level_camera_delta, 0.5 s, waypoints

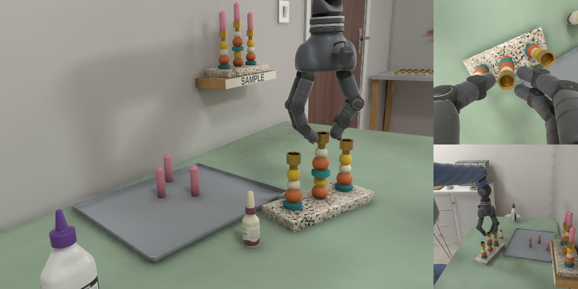R 197 178 709, 0 100 0, -99 0 -10, 29, tips 0 -27 177, 15 25 178, -15 24 178. Base. Camera 343, -1 27 96, 100 4 0

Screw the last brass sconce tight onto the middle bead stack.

R499500502500390500503t500498499i500501500m500501500 B500500500
